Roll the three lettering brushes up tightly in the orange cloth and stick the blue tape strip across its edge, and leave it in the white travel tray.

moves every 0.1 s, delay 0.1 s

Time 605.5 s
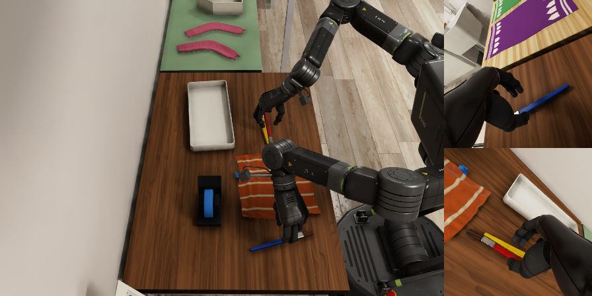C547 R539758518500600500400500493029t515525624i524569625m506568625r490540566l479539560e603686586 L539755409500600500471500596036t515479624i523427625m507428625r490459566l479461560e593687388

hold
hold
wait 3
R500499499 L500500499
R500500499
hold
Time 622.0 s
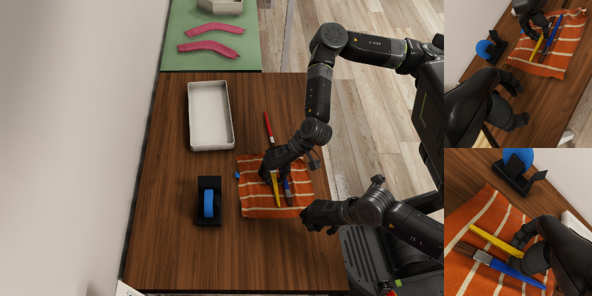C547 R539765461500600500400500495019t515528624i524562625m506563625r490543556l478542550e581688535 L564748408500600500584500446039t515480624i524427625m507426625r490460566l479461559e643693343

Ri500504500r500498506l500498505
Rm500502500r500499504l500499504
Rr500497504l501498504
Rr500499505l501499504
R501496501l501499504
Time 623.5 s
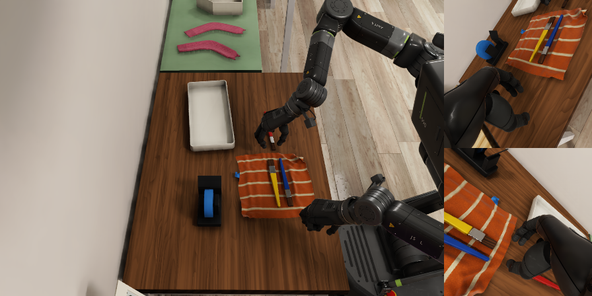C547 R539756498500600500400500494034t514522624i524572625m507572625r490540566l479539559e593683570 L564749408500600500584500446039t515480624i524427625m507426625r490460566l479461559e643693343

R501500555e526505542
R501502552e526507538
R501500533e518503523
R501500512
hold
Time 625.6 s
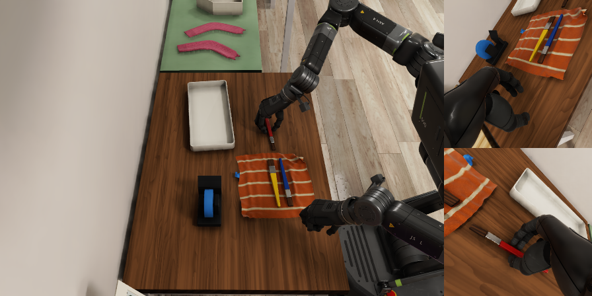C547 R540765518501600500400501491015t515531624i524562625m506562625r490540566l479539559e602689585 L564748408500600500584500446039t515480624i524427625m507426625r490460566l479461559e643693343

Rt500504500i500495500m500495500
Rt500504500i500495500m500494500
Rt500501500i500499500m500499500
Rt500507498i499497499m500497498
Rt501513496i499496498m499495497r500500497l500500498
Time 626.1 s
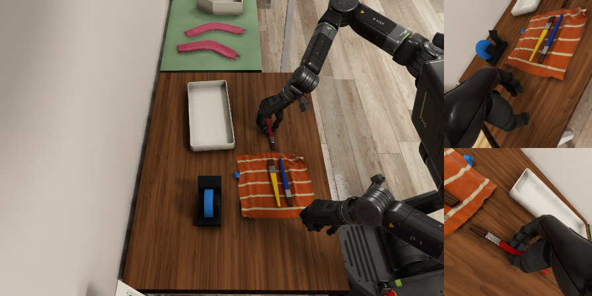C547 R540765518501600500400501491010t515533625i524558626m507558626r490540566l479539559e602689585 L564748408500600500584500446039t515480624i524427625m507426625r490460566l479461559e643693343

Rt501516494i499494497m499493496l501500497
Rt501514495r500500497
Rt501515495i499492497m500492496r500500497l501501497
Rm500492497r500500497
Rl500500498
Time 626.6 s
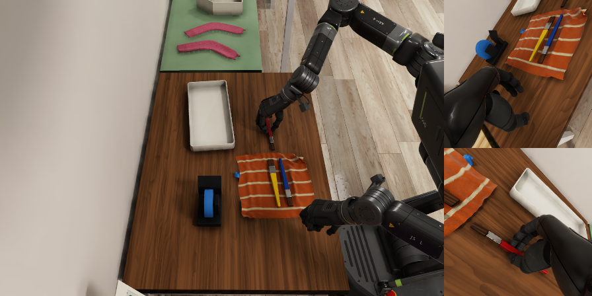C547 R540765518501600500400501491008t515535624i524558625m507558625r490540561l479540555e602689585 L564748408500600500584500446039t515480624i524427625m507426625r490460566l479461559e643693343

Rr500500497l500500498
hold
Rr500501497l500501498
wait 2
R501482498r499501499l500501499 L498501516500507500500
R502468491e501483496 L495503532500514500500
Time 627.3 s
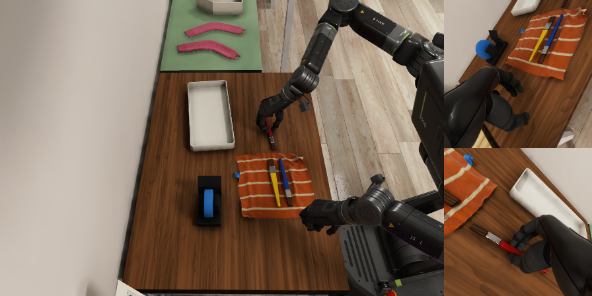C547 R540765518501600500400501491008t515534624i524558625m507558626r490541557l479540552e602688585 L564749409500600500584500446039t515480624i524427625m507426625r490460566l479461559e641692343

R503472472e490481481 L493504539499517500500
R504488454500501500500r500502499l500501499e477486465 L494504536499516500500
R504495443500502500500 L496502523500510500500
R504498441500502500500 L499500508501504500500
R505499442e476498451
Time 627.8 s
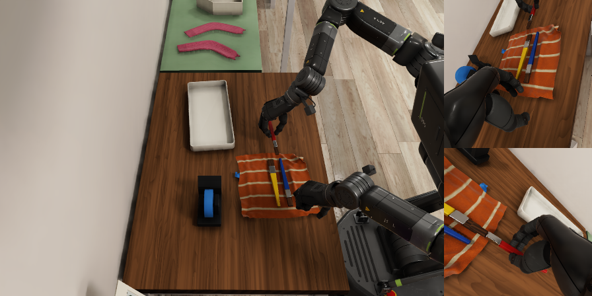C547 R541756498501600500400501493008t515534624i524558625m507558626r490543556l478542551e592682568 L561751425501600499568499427039t515480624i524427625m507426625r490460566l479461559e628689350

R506499442500501501500e479499448
R505499443500502501500e483500448
R504502445e486504447
R503506456e491505457
R503511468499500501500
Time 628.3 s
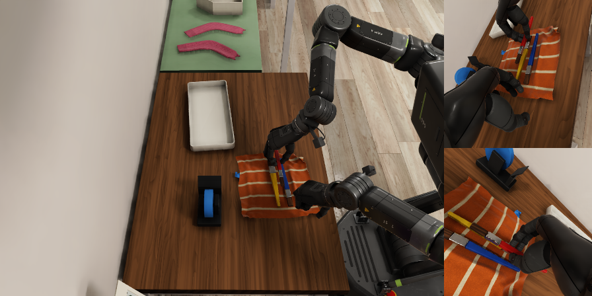C547 R543757467500600501400500495008t515534624i524558625m507558626r490543556l478542551e583682541 L561751424500600500568500427039t515480624i524427625m507426625r490460566l479461559e628689349

R502513485
R502513496t501511497i498494499m499494498
R501508501t500504499i499498499m500498499
R501503501500500500500t500499500i500501500m500501500
Rt500499500m500502500
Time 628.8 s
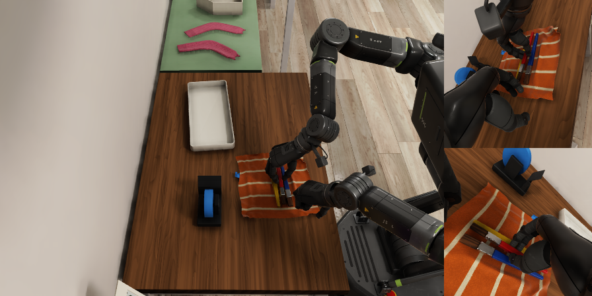C547 R543763461500600500400500495009t515534624i524558625m507558626r490543556l478542551e582686536 L561751424500600500568500427039t515480624i524427625m507426625r490460566l479461559e628689349

Rt500499500i501502500m500502500
Rt500498500i500503500m500502500
Rt500495500i500505500m500506500r500499501l500499501
Rm500506500r500499502
Rt500495500m500506500r500498506l501498505
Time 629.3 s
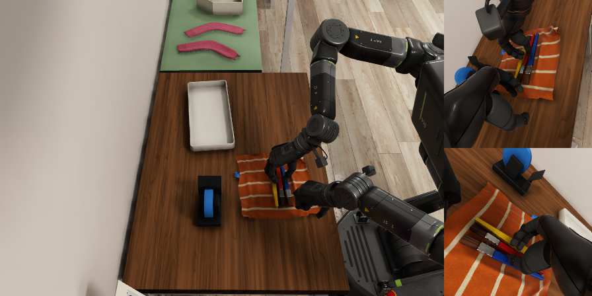C547 R543763461500600500400500495017t515531624i524563625m507563626r490542556l478541551e582686536 L561751424500600500568500427039t515480624i524427625m507426625r490460566l479461559e628689349

Rt500496500r500499504l501499503
Rm499502499r500497504l501499506
Rt500497500r500498503
R501497502t500494500i499504500m500503500r500499503l500499504
R502484504500499500500t500488500i499510500m500507501r500500502l500500502
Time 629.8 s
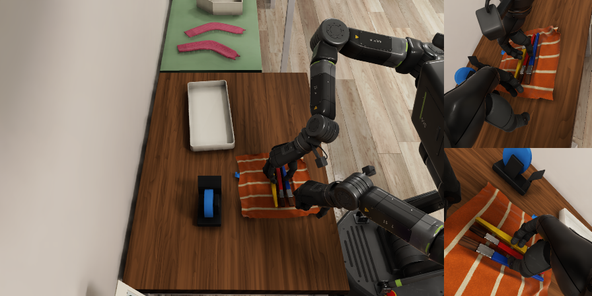C547 R544763461500600500400500495024t515527624i524564625m506567625r490539563l479540558e582686536 L561751424500600500568500427039t515480624i524427625m507426625r490460566l479461559e628689349

R503473507500497500500t500489500l500500501
R506475515500491500500t500497500i500506500m500504500r500501501
R509487523500485500500t500502500r500501501e508491536
R510494528500481500500r500501501e510494541
R511496530500480500500r500500501e512498544
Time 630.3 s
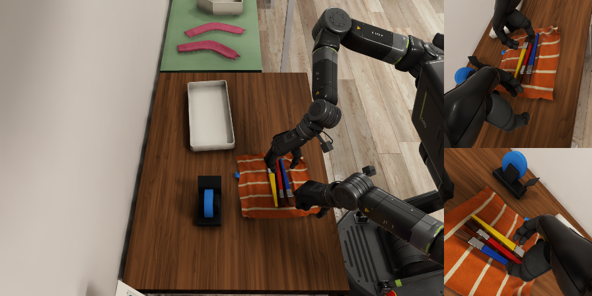C547 R546754468500600500402500480040t515519624i524574625m506574625r490540565l478539559e586680551 L561751424500600500568500427039t515480624i524427625m507426625r490460566l479461559e628689349

R512496530500481500500r500500501e514500544
R512496530500481500500e516501541
R511496530500481500500e518501540
R512497530500481499500e520503538 Le499500501
R512496529500481499500e521503535
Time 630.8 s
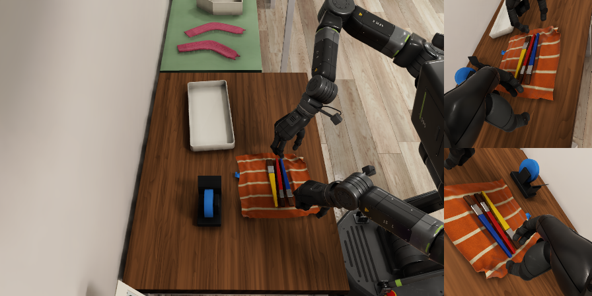C547 R552752484499600500416499446039t515520624i524574625m506574625r490540566l478539559e595681573 L561751424500600500568500427039t515480624i524427625m507426625r490460566l479461559e628689349

R511496530500481500500e523504535
R511496530500481500500e523506532
R511496528500482500500e522507528
R507498517500488500500e513504516
R503499506
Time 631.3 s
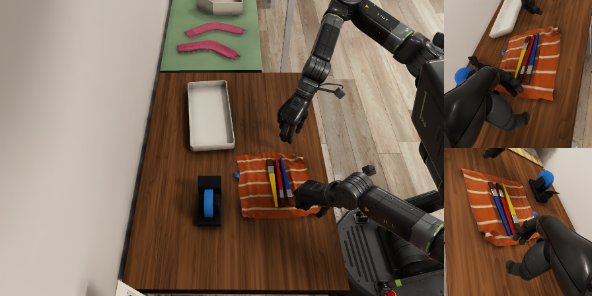C547 R557751499499600500438499422039t515520624i524574625m506574625r490540566l478539559e605684588 L561751425500600500568500427039t515480624i524427625m507426625r490460566l479461559e628689349

hold
hold
R496501489500508500500t500497500i500503500m500503500 L504500499500506500500t500497500i500502500m500503500
R491503477500516500500t500491500i500509500m500509500 L506501497500512500500i499500500m500501500
R489504470500519500500t500486500i500514500m500514500 L507502495500515500500t501493499i499502500m500503499r500500498l500500499
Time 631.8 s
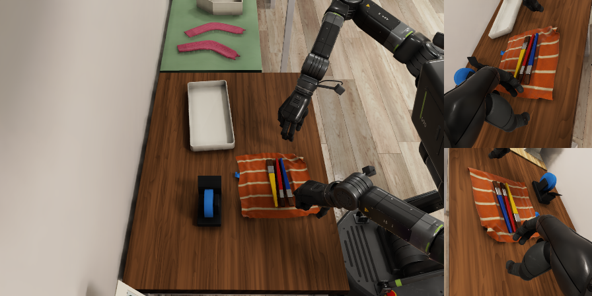C547 R556751496500600500433500426042t515518624i524575625m506575625r490540566l478539559e602682583 L562751424500600500564499423036t515479624i524427625m507428625r490460566l479461559e629690349

R489503470500520500500 L507502495500515500500t500498500i500503500m500502500r500500501l500500501
R490503471500520500500 L507501496500515501500t500497500i500501500m500502500r500499500l500499500
R490503471500519500500e479496461 L507501497500515500500t500501500i500501500r500500501l500500501
R489503471500519500500e481497459 L507501497500515500500t500498500e498506500
R489503472500520500500e483499458 L507501497500514500500t500501500i500501500e500503499
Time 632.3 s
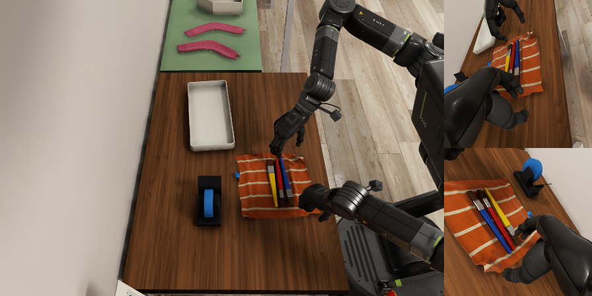C547 R550754480501600500411501454067t515506624i524588625m506588625r490540566l478539559e590680563 L565753422500600500540500408030t515475624i523429625m507430625r490460566l478461560e629694348

R490503472500520501500e485500457 L504499498500508500500
R490504472500519501500
R490504473500519500500
R491505475500518500500 L501499501500500500500
R495507483500512501500 L501499501
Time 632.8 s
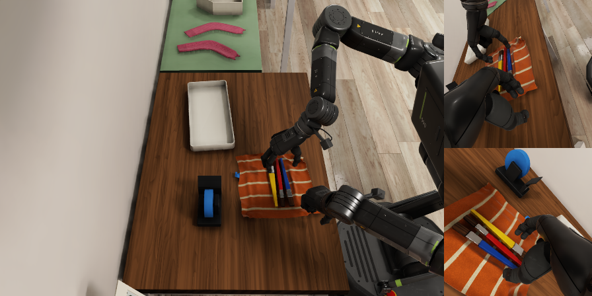C547 R544756465501600500401501488068t515505624i524588625m506588625r490540566l478539559e583682540 L566753421500600500530500405030t515475624i523430625m507430625r490460566l478461560e629694348

R498509493
R500511500
R501511501
R501512501e498507497
R501512501e499504498
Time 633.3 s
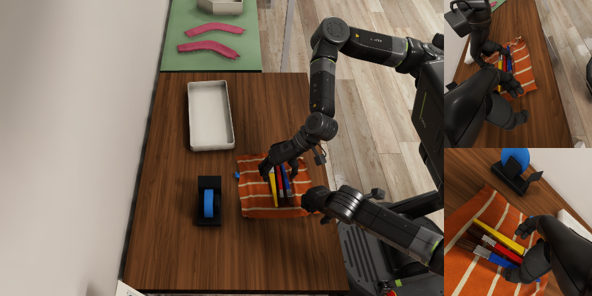C547 R543762462500600500400500495068t515505624i524588625m506588625r490540566l478539559e582686536 L566753421500600500530500405030t515475624i523430625m507430625r490460566l478461560e629694348

R501507501
hold
hold
R501499501t500505500i500497500m500497500
Rt500510500i500492500m500492500
Rt500513500i500488500m500488500
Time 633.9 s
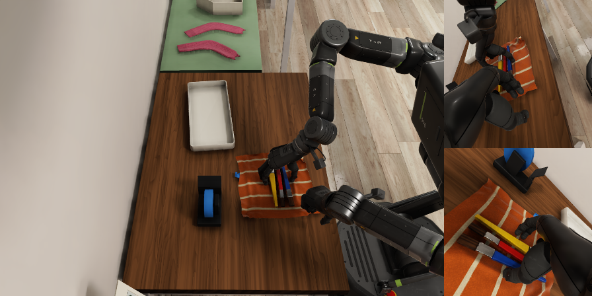C547 R543765462500600500400500495064t515507624i524587625m506587625r490540566l478539559e582687536 L566753421500600500530500405030t515475624i523430625m507430625r490460566l478461560e629694348

Rt500503500i500499500m500499500
Rt500506500i500498500m500498500r500501498l501500499
Rt500502500i500496500m500496500r500501500l501500500
Rt500503500i500495500m500495500
Rt500499500i500499500m500499500r500500501
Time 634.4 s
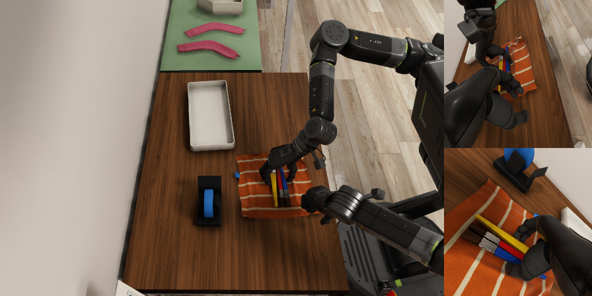C547 R543765462500600500400500495045t515517624i524578625m506578625r490541565l479539559e582687536 L566753421500600500530500405030t515475624i523430625m507430625r490460566l478461560e629694348

Rt500505500i500499500m500499500
Rt500508499i500497499m500497499r500500497l500500497
hold
Rt500506499i500496500m500496499
Rt500498500i500499500m500498500r500500502l500500502
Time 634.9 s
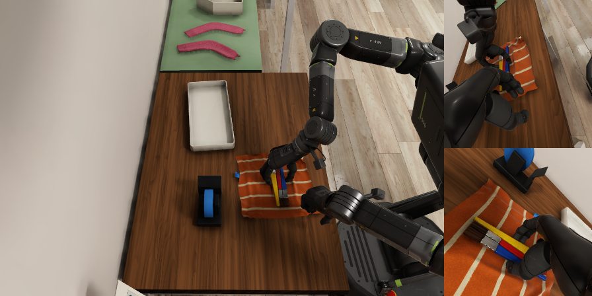C547 R543765462500600501400500495041t515520624i524576625m506577625r490541563l479540556e582687536 L566753421500600500530500405030t515475624i523430625m507430625r490460566l478461560e629694348

Rl500500502
Ri500499500m500497500
R502499501l500500501
Rm500498500r500500501
hold
Rt499501500
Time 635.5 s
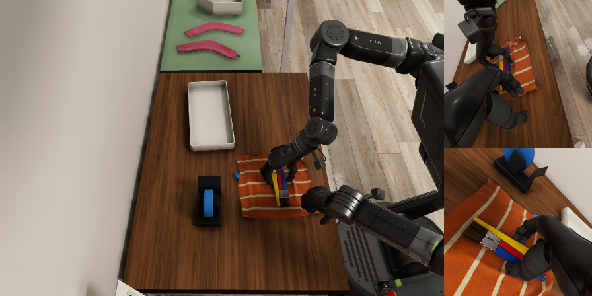C547 R543765462500600500400500495043t515517624i524575625m506575625r490541566l479539559e582687536 L566753421500600500530500405030t515475624i523430625m507430625r490460566l478461560e629694348

R502499501t499502500
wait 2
Rt500502500m500498500
Rt500503500
R502499501t500499500i500503500m500502500
Rt500498500i500505500m500504499
Rt500497500i500504500m500504499
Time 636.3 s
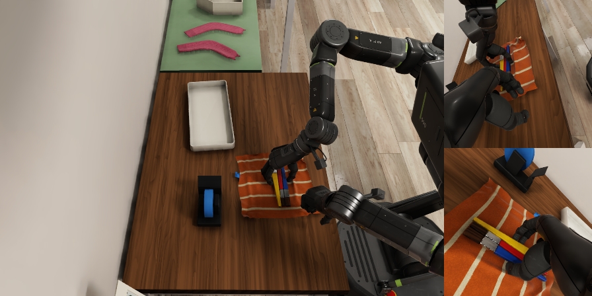C547 R544765462500600501400500495045t515517624i524577625m506577625r490541566l479539559e582687536 L566753421500600500530500405030t515475624i523430625m507430625r490460566l478461560e629694348

Rm500503500
hold
hold
R501497501
R501488501
R502478502500499500500t500504500i500497500m500497500 L501499503
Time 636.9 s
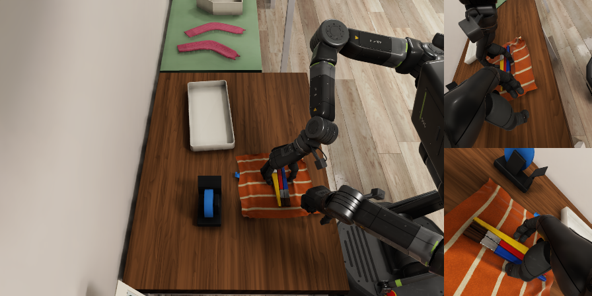C547 R544764462500600501400500495049t515515624i524579625m506580625r490541566l479539559e582686536 L566753421500600500530500405030t515475624i523430625m507430625r490460566l478461560e629694348

R504479505499494500500t500509500i500492500m500491500 L502500509
R506487508500489500500t500512500i500488500m500488500 L502502517
R507493510500485500500t500502500i500499500m500499500 L502503521
R508496510500483500500t501506499i499497500m500498499r500500498l500500499e505495523 L502503521
R510498511499482500500t500502500i500497500m500496500r499500500l500500501 L502502520
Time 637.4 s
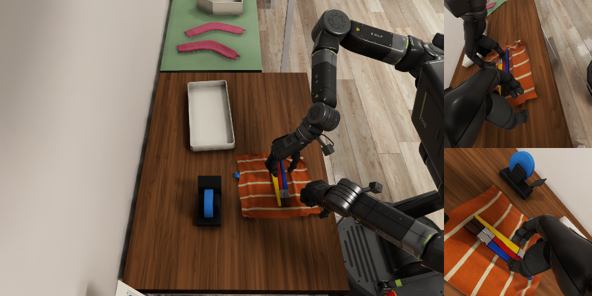C547 R546757465500600500403500475034t515523624i524572625m506573625r490541566l479539559e584682546 L566755428500600500530500405030t515475624i523430625m507430625r490460566l478461560e625693350

R510498511500482500500i500496500m500496500l500499500 L503502521
R510499512500482499500t500505499i500496499m500496499r500500498l500500498 L503502521
R509498511500482500500t500499500i500499500m500499500r500500501l501500500 L502502519
R509498512499482500500t500504499i500498499m500498499r501500500 L501501512
R510498512499482500500t500499501i500500501m500499501r500500502
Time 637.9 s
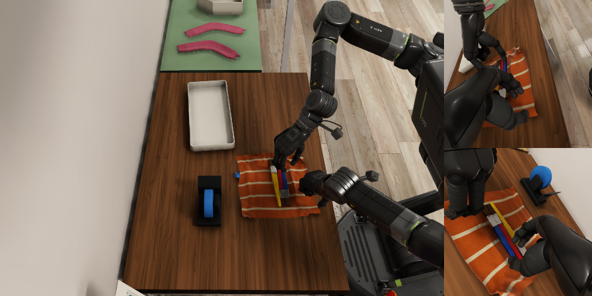C547 R551757471500600500417500444024t515528624i524567625m506567625r490540566l479539559e587683558 L567756438500600500530500405030t515475624i523430625m507430625r490460566l478461560e619692354

R510498511500482500500t500502500i500499500m500499500r500500499e508497519
R510498511500482500500t500505499i500498500m500498500r500500497l500500498 Le499498501
R510499511500482499500t500499500i500499500m500500501r499500500l500500501
R509498512500482499500i500501500m500501500r500500501l500500501
R509498512500482500500i500501500m500501500
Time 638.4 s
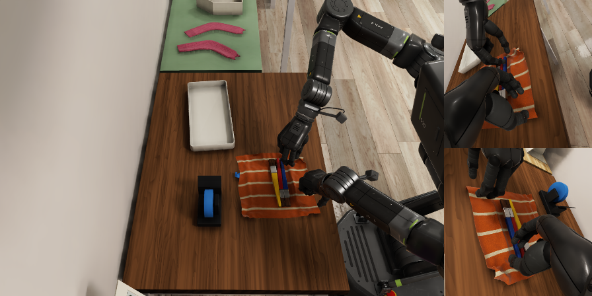C547 R556757477501600500440501420022t515529624i524565625m506566626r490540565l479539559e591683568 L567756438500600500530500405030t515475624i523430625m507430625r490460566l478461560e619692354

R510498511499482500500 L501499501
R510498511499482500500
R509498512500482500500e505511513
R510499512500482500500e505510512
R510499510500483500500
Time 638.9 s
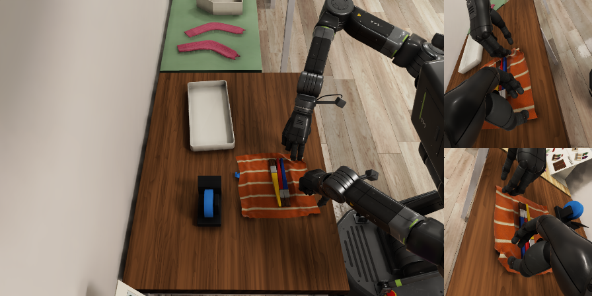C547 R561756483500600500469500405024t515527624i524566625m506566625r490540566l479539560e595687576 L567756438500600500530500405030t515475624i523430625m507430625r490460566l478461560e619691355

R507500506500489500500
hold
R501499501
hold
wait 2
L501499501
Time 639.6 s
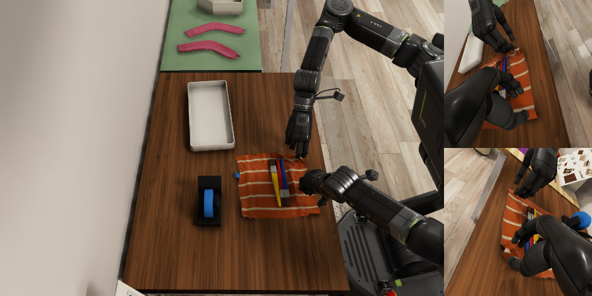C547 R562756484500600500479500402024t515527624i524566625m506566625r490540566l479539560e595690578 L567756438500600500530500405030t515475624i524430625m507430625r490460566l478461560e619691355

R500499501
hold
L501499501
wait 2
R503512500501500500500 L501511501
R504523499 L501523501
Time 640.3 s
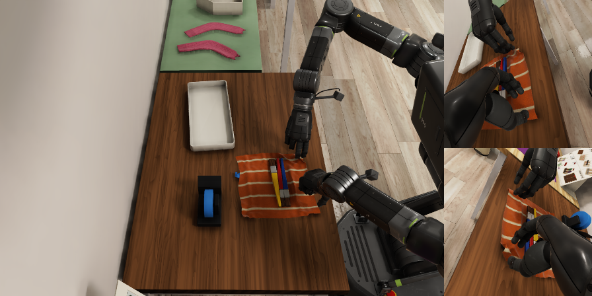C547 R562758484500600500478500402024t515527624i524566625m506566625r490540566l479539560e595690578 L567758438500600500530500405030t515475624i524430625m507430625r490460566l478461560e619692355

R504524499 L501524501
R502517500t500503500i500498500m500498500 L500516501t500498500i500502500m500502500
R501508500t500505500i500496500m500495500 L501508502t500496500i500504500m500505500
L501502503
Rt500504500i500496500m500495500 L500501503t500496500i500504500m500505500
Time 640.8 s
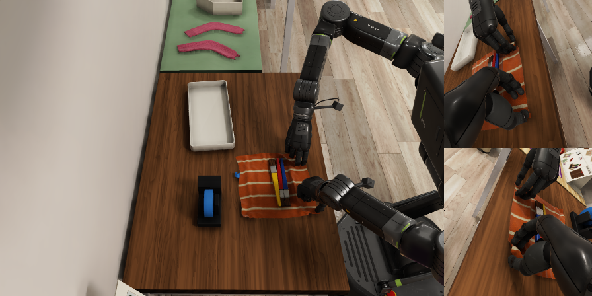C547 R563765484500600500479500402016t515531624i524563625m506563625r490540566l479539560e594694577 L567765439500600500530500405025t515473624i524433625m507434625r490460566l478461560e617695356

Rt500504500i500496500m500495500 L499501503t500496500i500504500m500505500
R501501500t500504500i500496500m500495500 L499501504t500496500i500504500m500505500
Rt500504500i500496500m500495500 L500501504t500496500i500504500m500505500
R501501500t500504500i500496500m500495500 L500501503t500496500i500504500m500505500
Rt500505500i500496500m500495500 L500501503t500496500i500504500m500505500
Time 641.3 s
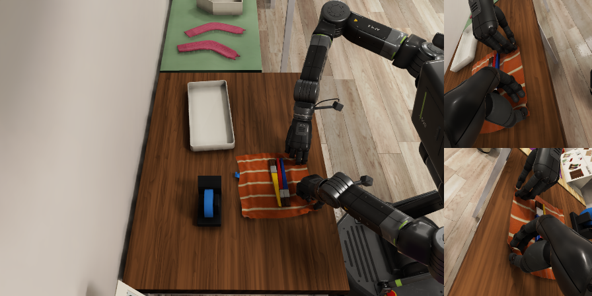C547 R563765483500600500479500402007t515535625i524558625m506556625r490540566l479539560e594694576 L567765441500600500530500405015t514469624i524439625m507441625r490460566l478461560e615695357

R500501500t500506500i500495500m500495500 L500501503t501495500i500504500m500505500
Rt500507499i500495500m500495500 L500501503t501495500i500505500m500505500
Rt500508499i500495500m500495500 L500501502t501495500i500505500m500505500
R499501500t500509499i500494500m500495500 L499500501t500495500i500505500m500505500
R493497500500502496500t500509499i500494499 L492496499500497496500t500495500i500505500m500505500e495496505
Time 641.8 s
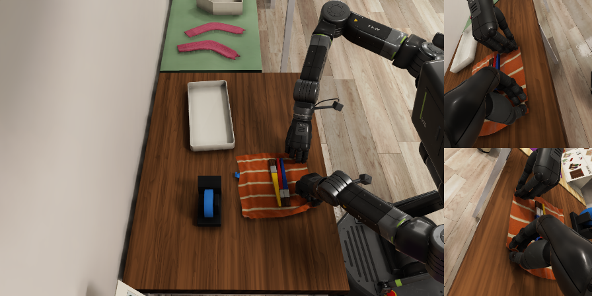C547 R563765483500600501479501402000t515537626i524553626m507550626r490540566l479539560e593694576 L566765442500600500530500405002t515464625i524445625m507448626r490460566l478461560e614695358

R485492501501505492500t501512496i498494498m499495497 L483492497500494492500t500495500i500505500m500505500
R481489501501507491500t503530487i495486494m498485491r500500498l500500498 L479488497500493491500t500494499i500506499
R483488500501507492500t505545475i493480490m497478485r500500497 L481488497500494492500t500492499i499507498
R490491501501504495500t507548471i493477488m497476484l501500497 L489491498500496495500t500492499
Rr500500497e498497496 Lt501489497m498508496l501500499
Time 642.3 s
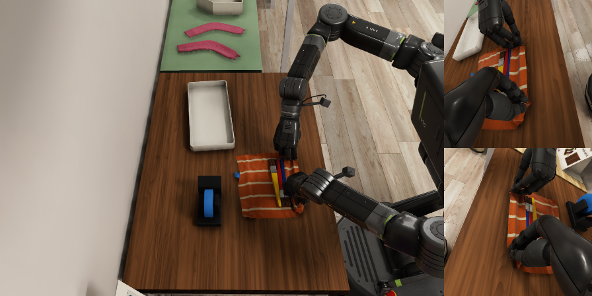C547 R555761483514599502470506405000t515541625i524549625m506550626r490540564l479539558e591694572 L557761440514599501540495408000t515461626i524450625m507449628r490460566l478461560e610694362

Rr500500497l501501497 L501498500t503473488i496512495m497516491r500500498l501500498
Lt506459476i493520490m496524484r500500497l501500497
Rr500500497l500500498 Lt507455471i492522488m496526482
Rr500500497l500500498 Lr500500497l501500497
Rl500500498 Lr500500497
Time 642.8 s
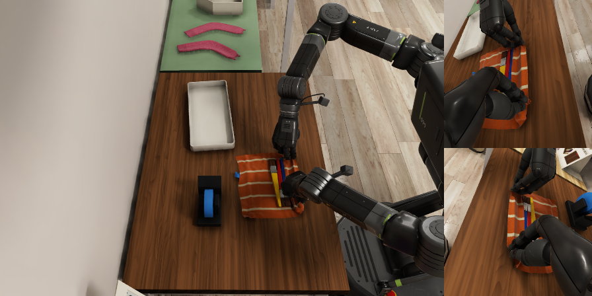C547 R555761483514599502470506405000t515541625i524549625m506550626r490540559l479540554e591693572 L557761440514599501540495408000t514459625i524451625m507451627r490460563l479461557e610694362

R498497500501505497500r500501497l500501498 L498497499499496497500l501500497
R493494500502511492500l500501498 L493494499497490492500i492522488r500500497
R491492501503514489500 L490492499496486488500l500500498e489489514
R490492501504515488500r499501499l500501499 L489492499496485487500r500499497l500500498e489488515
R490493501505515488500 L489493498496485488500l500499498
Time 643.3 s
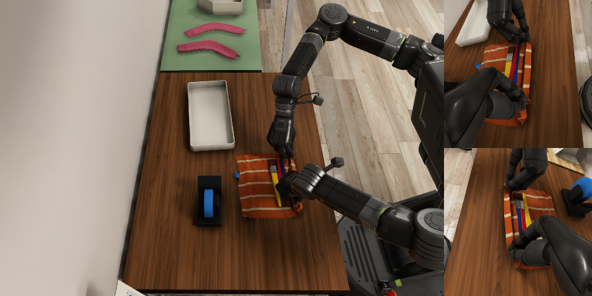C547 R552758483529596502454515413000t515542625i524549625m506550626r490541557l478541551e589691568 L554758440529596500554484417000t514458624i524451625m507450627r490460559l479461553e606690366

R490494501505515489500r499502499 L490494498495485489500
R491496501506514490500 L491497499494485489500r499499499l500499499
R491497500508514490500 L491498499493485489500l500499499
R491499500508514490500e493492478 L491499499493486489500r500499499
R490500501508514490500 L491499499492486489500r500499499l500499499
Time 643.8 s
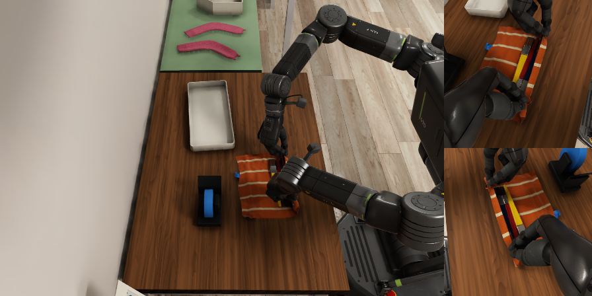C547 R547757483548588502438536430000t515542625i524549625m506550627r490543556l478542551e586688559 L549757439548588501568464437000t515458624i525451625m507451627r490459557l479459551e601687375

R491500501508515491500 L490500499493485491500
R492500502507516493500 L491500499494484493500r500499499e492494516
R492501502505517495500 L492501498495483494500r500499499l500499500e495494512
R493501502503518497500 L493500498496482497500e498494507
R493503502503519498500 L493502498497481498500
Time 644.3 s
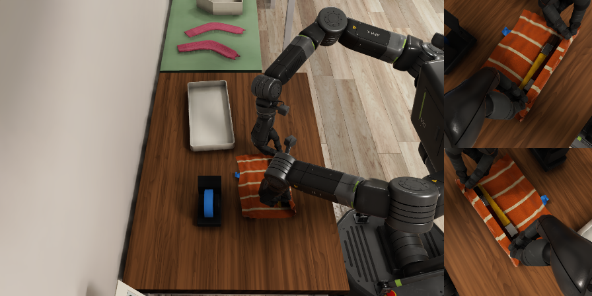C547 R543758484559581495426551456000t515542625i524549625m506550627r490543556l478542551e585686553 L544757439558581510578449464000t515458624i525450626m507451627r490457556l478458551e597684381

R493500502503519499500 L492500498498481499500e499502500
R494502502503519499500 L493503498497481498500e498506500
R493501502503519499500 L493502498497481498500e498502502
R493501502503518498500 L492501498497482499500e499497504
R494502503503518498500 L493501498497482499500e499501502
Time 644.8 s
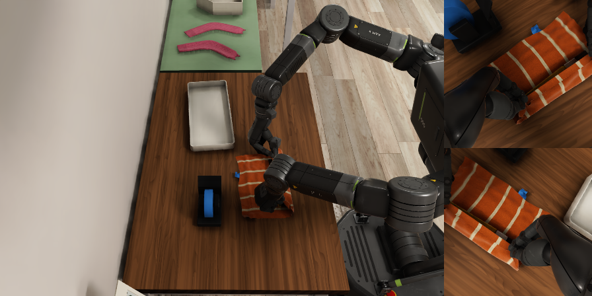C547 R538759484556580479417555487000t515542625i524549625m506550627r490543556l478542551e585683551 L539758438554580526584445495000t515457624i525450626m507451627r490457556l478458551e597684382

R494502503503519499500 L493502498497481498500e499504501
R494502502503518499500e499501498 L494503497498481499500e498501503
R495504501502513502500e499504501 L494504498498487503500e500500500
R495506502501506507500e500503505 L494505499499495507500e502506494
R497503502500501508500e501502506 L497504499499499507500e502507493
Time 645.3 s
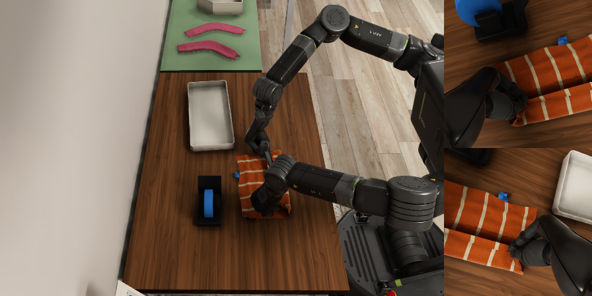C547 R534761484547582468415552511000t515542625i524549625m506550627r490543556l478542551e585682551 L535761438544583536584448518000t515457624i525450626m507451627r490457556l478458551e597685381

R499501501 Le501503497
hold
L501499500500501500500
hold
hold
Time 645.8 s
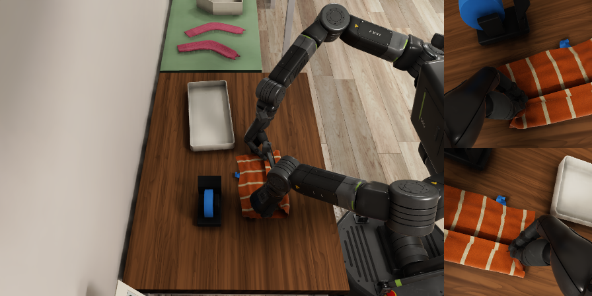C547 R533762484544584467414550510000t515542625i524549625m506550627r490543556l478542551e585683552 L534762438541584536585451518000t515457624i525450626m507451627r490457556l478458551e598685380

R501501500 L501502500
R501503500 L501504501t507458473m496523483
R501503500t504533482i496487493m498485489r500499502l500499501 Lt505469483i494515493m498515489r500501502l500501501
Rt501508495i499503499m500501496r500499503l501497503 Lt502493496i498497500m499498496r500502506l501502505
Rt500489499i501514500m500514499r500498508l501498507 L501499500t500511500i499487500m500485499r500503507l501503506
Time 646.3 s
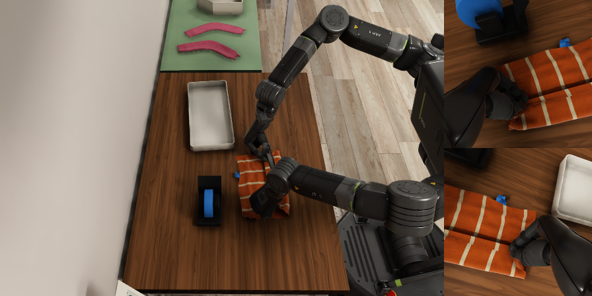C547 R533763483544584467414550510000t515542625i522551626m506551626r490542557l478540552e585683552 L534763438541584536585451518000t516457624i527450626m506449627r490459558l478459552e597686380

Rt500486500i503517501m500515500r500499505 Lt499515500i498485500m500486498r500501507l501502507
Rt500483501i501514500m500514500l500500505 Lt499518501i498486498m500488499l500501504
Rt500492500i501509499m500510500r500500502l500500502 Lt499509501i499494500m500496500r500499503
Rt500498500i500500499m500502500 Lt500502500i499499500r500500502l500500501
Ri500497500r500500502 Lt500497500i500499501m500499501
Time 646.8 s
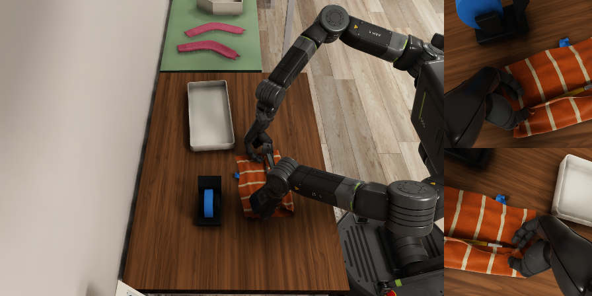C547 R533763484544584468414550510024t515528624i524568625m506567624r490541564l478539559e585683552 L534763438541584535585451518023t515473624i524434625m506435625r490459565l479461559e597686380

Rt500501500m500499501r500500502 Lt501490498i500502499m500502499r500500499
Rt500501500 Lt501486497i500504499m500504498r500500497l501500497
Lt501487497i499505499m500505498
R501498501m500500501l500500501 L501499499t501493498m500503499r500500497
R498497508 L499498492t499511503i500498501m500497502r500500502l500500502
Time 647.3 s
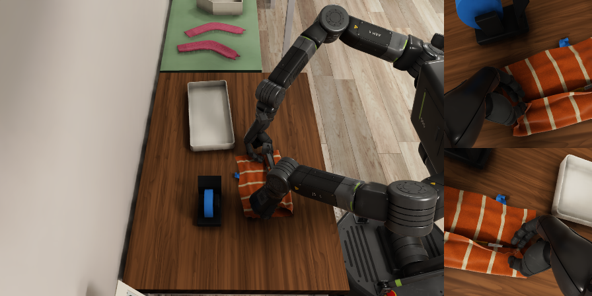C547 R533763484544584468414549510021t515529624i524565625m506565625r490541566l478539559e585683552 L534763438541584535585451518004t516458621i523438624m506440623r490460563l479461557e597686380

R495495515m500499500 L497495485i501497501
R496489518 L498488483r500500502
R499481517t500497500i500503500m500502499 L500481485t500506500i501498500m500497500r500500502l500500501
R503476515500498502500t500491500i500509500m500509500 L503477491499501502500t500509500i500493500m500492500
R507477514500496504500t500491500i500509500e510486513 L507478498498503505500t500513500i500487500m500487500e508485495
